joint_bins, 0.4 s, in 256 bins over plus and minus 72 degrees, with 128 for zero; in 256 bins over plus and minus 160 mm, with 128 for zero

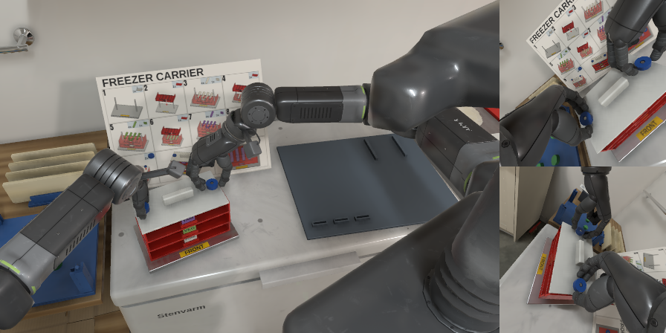R joints 81 29 -86 86 85 -53 -5, 524 -19 137, 0 0 -100, 48 88 0, 28, tips 15 25 124, 24 68 126, 6 68 125, -10 40 65, -21 39 59. L joints 81 42 -86 99 58 -60 45, 543 140 138, -1 0 -100, -95 32 1, 29, tips 15 -25 124, 24 -69 126, 7 -69 125, -10 -41 63, -21 -39 58. Torso joints 355. Base. Camera -43 246 782, 61 -39 -69, -54 -84 0

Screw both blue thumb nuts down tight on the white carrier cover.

125 110 140 88 164 89 34 75 128 129 128 128 126 128 128 127 128 128 128 128 128 128 128 126 111 130 124 109 81 197 74 128 128 128 128 130 129 128 129 128 128 128 130 128 128 129 129 128 128 128
